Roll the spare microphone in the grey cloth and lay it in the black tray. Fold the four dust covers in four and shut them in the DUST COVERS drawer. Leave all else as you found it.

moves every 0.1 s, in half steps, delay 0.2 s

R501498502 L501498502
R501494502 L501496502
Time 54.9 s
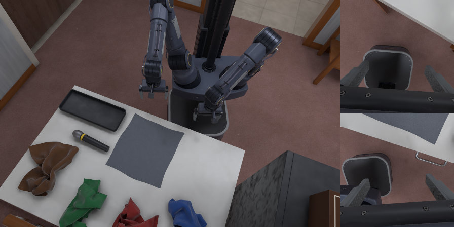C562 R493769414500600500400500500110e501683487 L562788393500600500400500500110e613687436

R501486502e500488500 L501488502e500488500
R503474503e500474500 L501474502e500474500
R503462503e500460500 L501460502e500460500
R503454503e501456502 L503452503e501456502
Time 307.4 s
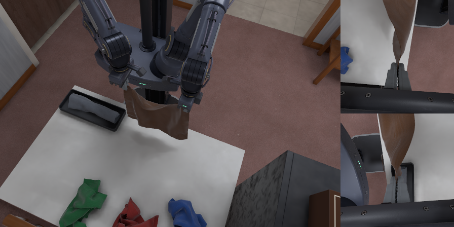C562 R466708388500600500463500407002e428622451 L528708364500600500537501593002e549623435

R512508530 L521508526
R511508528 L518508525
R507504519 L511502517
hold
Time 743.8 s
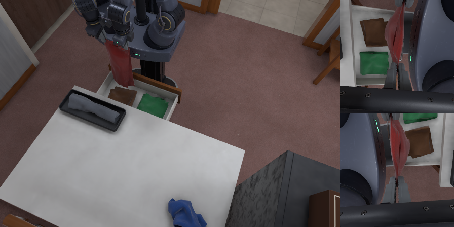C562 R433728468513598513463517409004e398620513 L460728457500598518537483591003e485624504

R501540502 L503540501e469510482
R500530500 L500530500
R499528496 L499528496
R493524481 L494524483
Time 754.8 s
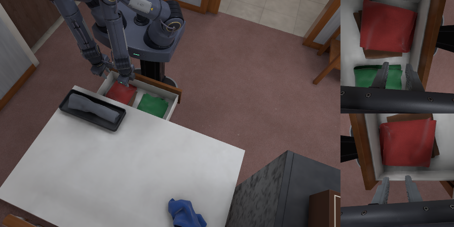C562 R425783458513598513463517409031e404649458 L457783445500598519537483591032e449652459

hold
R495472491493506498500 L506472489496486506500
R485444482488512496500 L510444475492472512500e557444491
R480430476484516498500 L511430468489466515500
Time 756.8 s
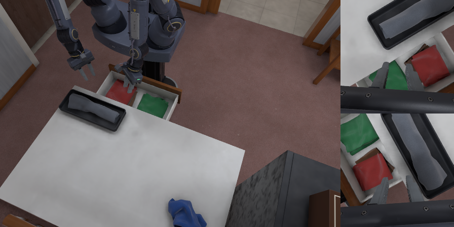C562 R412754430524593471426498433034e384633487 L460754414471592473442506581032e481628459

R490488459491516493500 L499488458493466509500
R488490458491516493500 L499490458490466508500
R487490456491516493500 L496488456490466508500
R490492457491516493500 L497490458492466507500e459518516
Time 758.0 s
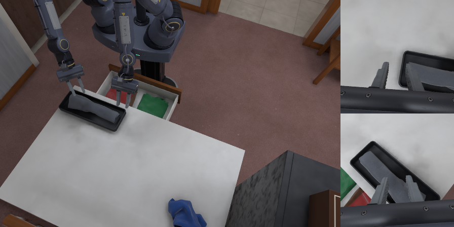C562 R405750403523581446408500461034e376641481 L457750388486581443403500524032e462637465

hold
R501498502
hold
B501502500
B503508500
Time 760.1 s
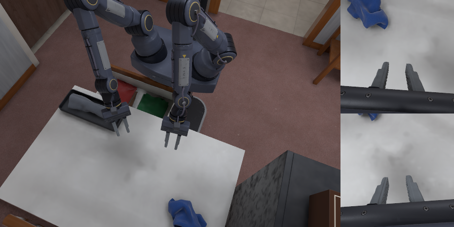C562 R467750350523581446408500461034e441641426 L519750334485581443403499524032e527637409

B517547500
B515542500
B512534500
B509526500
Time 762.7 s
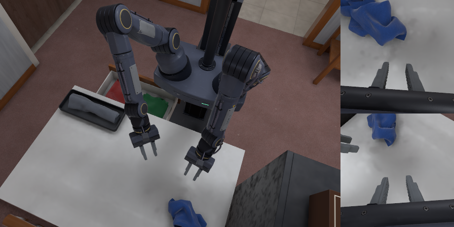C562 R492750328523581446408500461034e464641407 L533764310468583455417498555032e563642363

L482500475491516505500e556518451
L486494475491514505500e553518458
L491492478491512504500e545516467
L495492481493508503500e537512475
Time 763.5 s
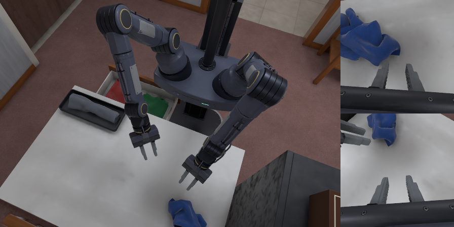C562 R492750328523581446408500461034e464641407 L528763301457577453426500568032e580647349

hold
hold
L491516493
L482534481500502500497
L475544475
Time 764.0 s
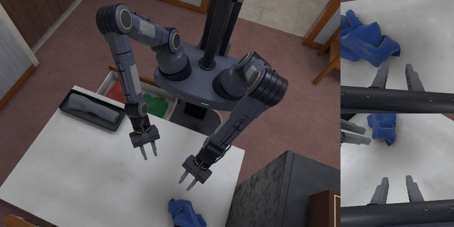C562 R492750328523581446408500461034e464641407 L527764301457577453426500568032e579648349

L475542475499500503500
L476542477
L479538478
L486524486
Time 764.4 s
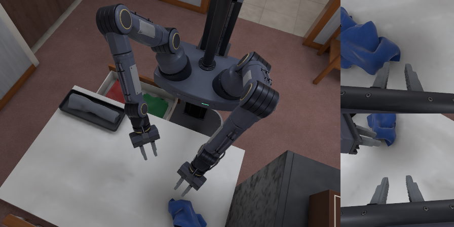C562 R492750328523581446408500461034e464641407 L522774295456576453427500568029e575658343

hold
hold
hold
L501512502
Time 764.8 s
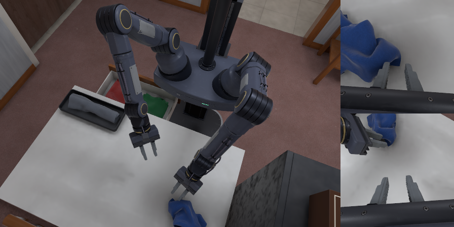C562 R492750328523581446408500461034e464641407 L520777293456576453427500568029e573662342

L500528500
L500532500
L500524500
L497514497
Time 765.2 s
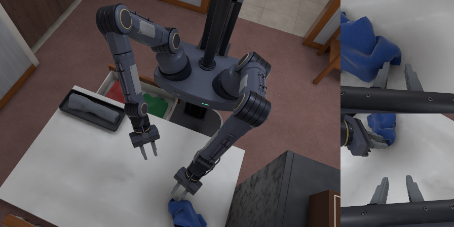C562 R492750328523581446408500461034e464641407 L520782293456576453427500568029e572665340

L493508494
L490504491
L489502487
L487502488
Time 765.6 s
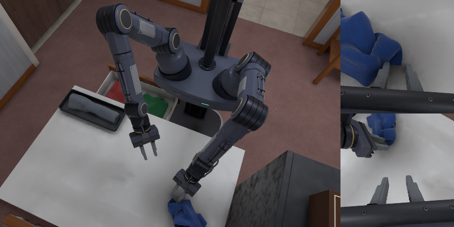C562 R492750328523581446408500461034e464641407 L519784292456576453427500568029e571668339

L489498487
L489498489
L493498492
L495502498
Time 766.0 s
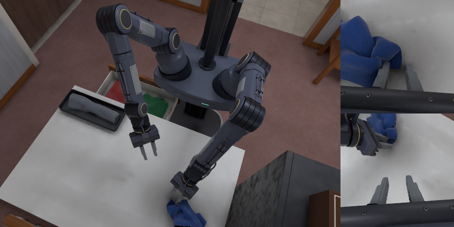C562 R492750328523581446408500461034e464641407 L516784289456576453427500568029e570670339

L497502499
L500504500
L502506499
hold
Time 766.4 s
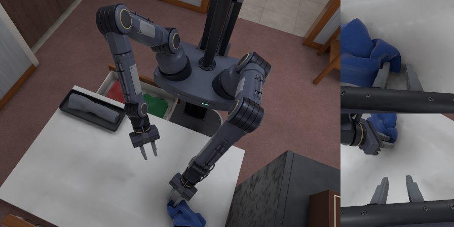C562 R492750328523581446408500461034e464641407 L515785288456576453427500568029e569671339

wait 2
L503504501502500499496
L504504500502500499494
hold
L504504499
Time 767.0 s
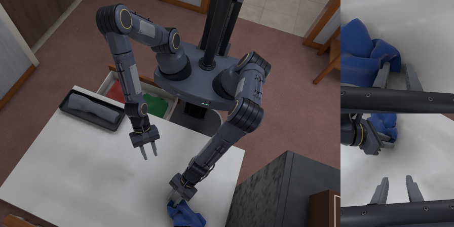C562 R492750328523581446408500461034e464641406 L515785288456576453427500568029e570671338

L504504500500500500497
L504504500500500500494
L504504500
L504504500502502499497
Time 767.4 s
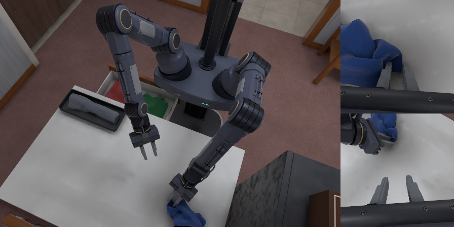C562 R492750328523581446408500461034e464641406 L516785287456576452427500568017e570671338

hold
L504504500502500499497
hold
L504504500500500500497
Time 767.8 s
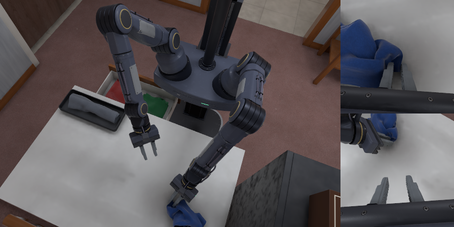C562 R492750328523581446408500461034e464641407 L516785287456576453427500569012e571671338

L506504500
L506504500502500499497
L506504500
L506504500
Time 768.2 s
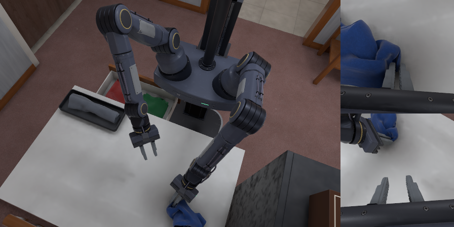C562 R492750328523581446408500461034e464641407 L516785286455576453427500569003e572671337

L506504500
L506504500
L506504500
hold
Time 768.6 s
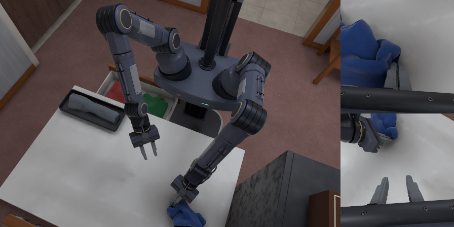C562 R492750328523581446408500461034e464641407 L517785286455576453427500569003e572671337

hold
hold
R498496505500498500500 L505486502501500497500
R493494509 L505468502505500496500
R490492513500498500500 L503450501505500496500
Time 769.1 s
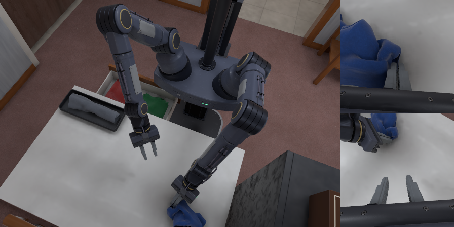C562 R492750328523581446408500461034e463641407 L517785286455576453427500569003e572671337

R491490514500496500500 L503448503505498496500
R489488515 L503444503505500496500
R487488516500496500500 L503438503504500494500
R488488518500492500500 L507436502506502493500
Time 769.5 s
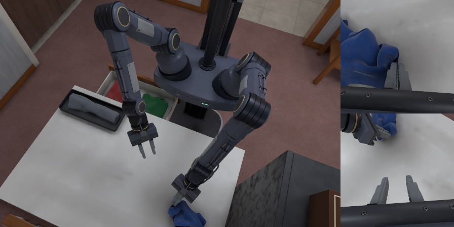C562 R490748330524581447409500458034e461640411 L518776286458579456427499568003e573661342

R486486520501488502500 L506430504508504493500
R485482523501488502500 L508424505510504492500
R486480525503488501500 L509420507509504490500
R484480525503486501500 L510418509509506490500
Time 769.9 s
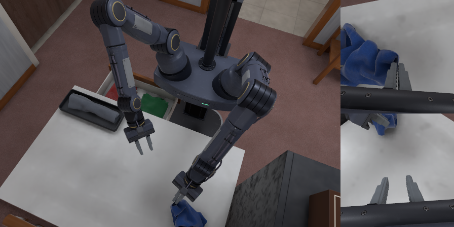C562 R487746334527581449412500453034e457640416 L519762286461583460428500570003e575651348

R482480526503486501500 L511416511507506491500
R484480525503486501500 L509416512508506493500
R484478525501486502500 L509418513508506493500
R483478524497486499500 L508416516507508491500
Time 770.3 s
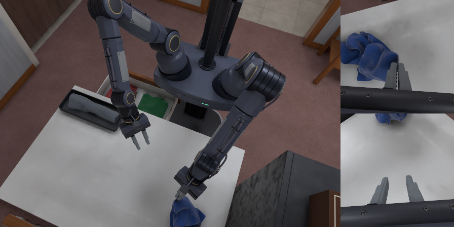C562 R483742339531582453416500445034e455639423 L521746288465588466431500572003e579642355

R484476525496486495500 L508414521507512491500
R484476525495488493500 L504416528507514491500
R484476525494488496500 L504416533506514493500
R484476525494486496500 L504414539506514493500
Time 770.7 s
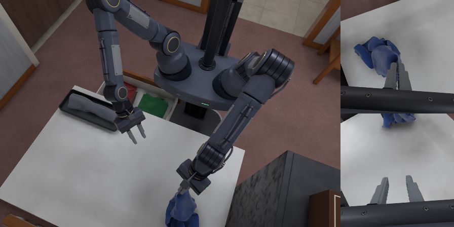C562 R480737344537581455422500437034e451639431 L522729292469591473436500577003e584635361

R484476525493486494500 L506416543505516492500
R485478523493486494500 L506420543505516492500
R487480522495486493500 L506422543505514492500
R491484521496486495500 L507430540507514491500
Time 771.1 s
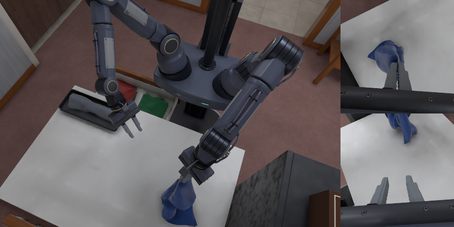C562 R476732349544578455429500430034e449640439 L523712299472594480444501583003e589630368

R492488518494486496500 L504432539505514492500
R495492515493490494500 L505438535504514494500
R497492514495492491500 L505440535503512497500
R499494513495494491500 L504442533501510497500
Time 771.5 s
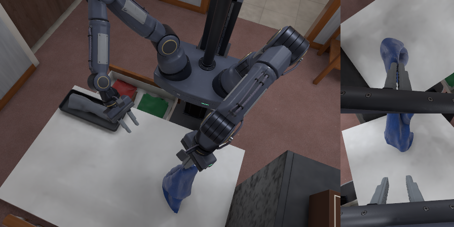C562 R474730352551574457436499423034e447641443 L523697307475596486453500588003e591627373

R499494513495494493500 L504444533501510497500
R498496511495494493500 L506446532501510497500
R498494511495496493500 L506448532501510497500
R498494511495496491500 L505450530501512497500
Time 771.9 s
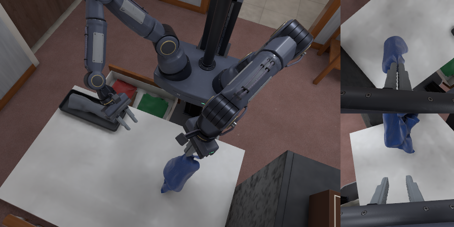C562 R473729355557570457439500421034e444643445 L524686314476597489460500592003e594625376

R500494511493494494500 L505452530501512497500
R499496509493494494500 L505454530501510497500
R501496508495494493503 L505456530501510497500
R501496508495494491500 L504460528501510497500
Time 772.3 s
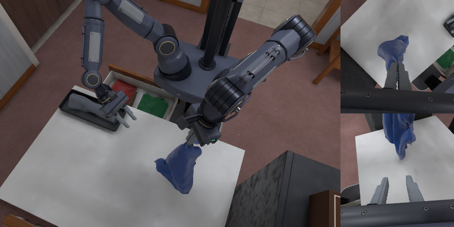C562 R472728357562565456442500418034e442645447 L525675320477597492467500594003e595624379

R503496507495494491500 L504462528501512497500
R503498507495494493500 L504466528501510497500
R504496505495494493500 L504470528502510499500
L503480520
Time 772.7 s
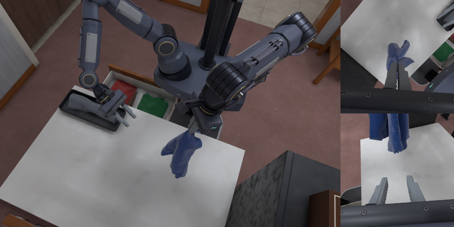C562 R472727358567560456446500416037e440649449 L525668325479598494474500597003e596623380

hold
hold
hold
hold
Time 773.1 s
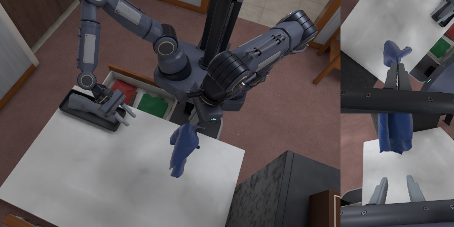C562 R472727359570557457447500415037e439650449 L525664328479598495478500597003e596623381

hold
R505498502 L504500500
hold
hold
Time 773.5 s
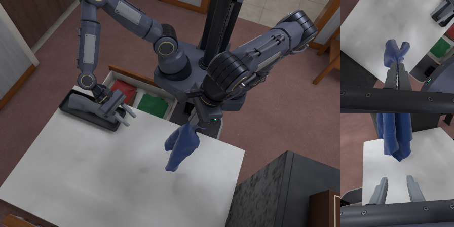C562 R472727359570557457447500415037e439650449 L525665328479598496478500597003e596623381

hold
hold
hold
hold
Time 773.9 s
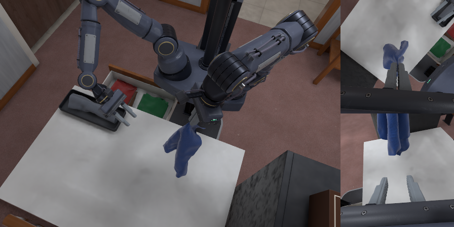C562 R473727359570557457447500415037e439650449 L525665328479598496478500597003e596623381

hold
hold
hold
hold
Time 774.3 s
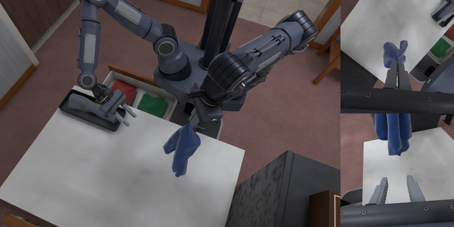C562 R473727359570557457447500415037e439650449 L525665328479598496478500597003e596623381

hold
hold
hold
hold
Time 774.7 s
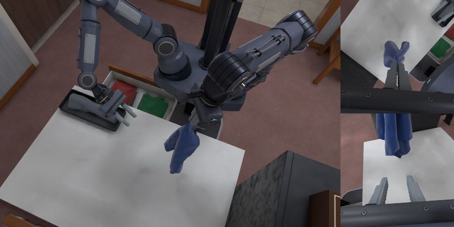C562 R473727359570557457447500415037e439650449 L525665328479598496478500597003e596623381

hold
hold
hold
hold
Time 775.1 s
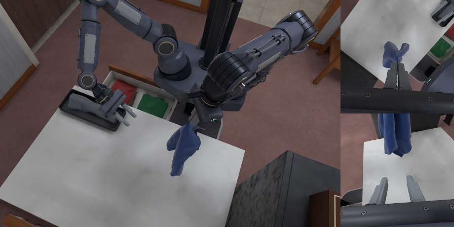C562 R473727359570557457447500415037e439650449 L525665328479598496478500597003e596623381

hold
hold
hold
hold
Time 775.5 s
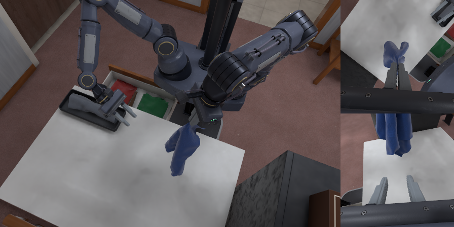C562 R473727359570557457447500415037e439650449 L525665328479598496478500597003e596623381

hold
hold
hold
hold
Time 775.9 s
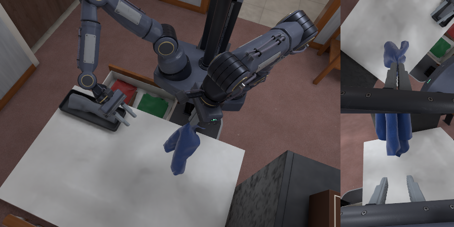C562 R473727359570557457447500415037e439650449 L525665328479598496478500597003e596623381

hold
hold
hold
hold
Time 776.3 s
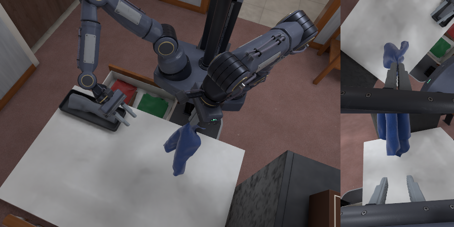C562 R473727359570557457447500415037e439650449 L525665328479598496478500597003e596623381

hold
hold
hold
hold
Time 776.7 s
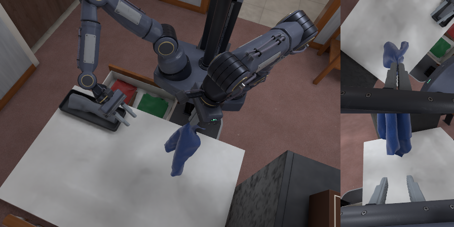C562 R473727359570557457447500415037e439650449 L525665328479598496478500597003e596623381

hold
hold
hold
hold
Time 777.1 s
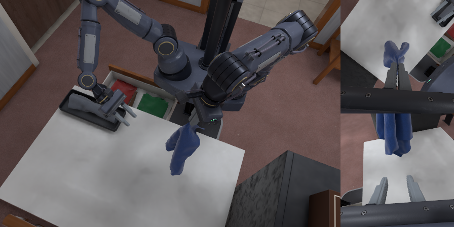C562 R473727359570557457447500415037e439650449 L525665328479598496478500597003e596623381

hold
hold
hold
hold
hold
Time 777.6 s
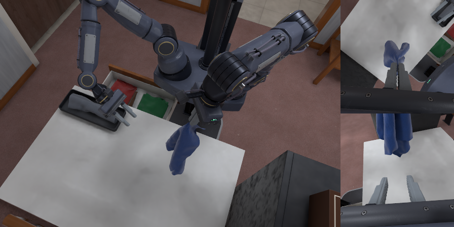C562 R473727359570557457447500415037e439650449 L525665328479598496478500597003e596623381

hold
hold
hold
hold
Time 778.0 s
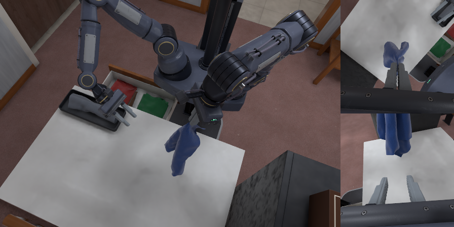C562 R473727359570557457447500415037e439650449 L525665328479598496478500597003e596623381

hold
hold
hold
hold
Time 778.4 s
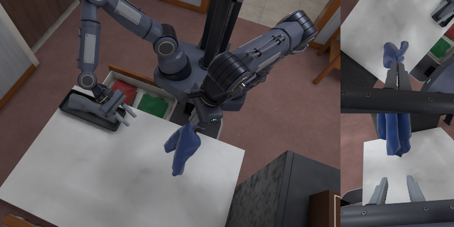C562 R473727359570557457447500415037e439650449 L525665328479598496478500597003e596623381

hold
hold
hold
hold
